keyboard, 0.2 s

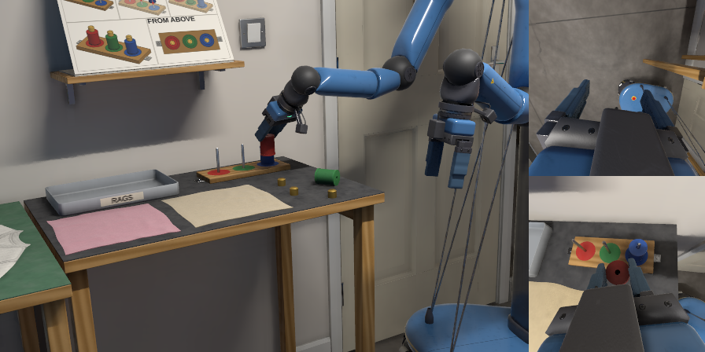R -11 353 1811, -48 71 51, 73 0 69, 41. L 352 361 1305, -17 99 -4, -21 0 98, 94. Base. Camera 474, -1 25 97, 100 5 0

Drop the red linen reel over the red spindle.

R> a31 r12 w1 q7 x10
